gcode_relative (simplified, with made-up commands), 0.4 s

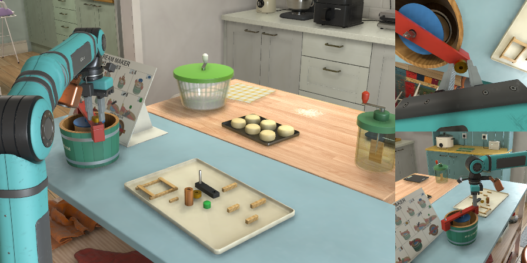R 598 355 184, 0 0 -100, 32 -95 0, 27. Camera -324 -693 691, 75 54 -38, 58 -81 -1

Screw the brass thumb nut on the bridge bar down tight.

G91 G1 X-0.4 Y0.4 Z-0.9 A0.0 B0.0 C-9.5 S23.8
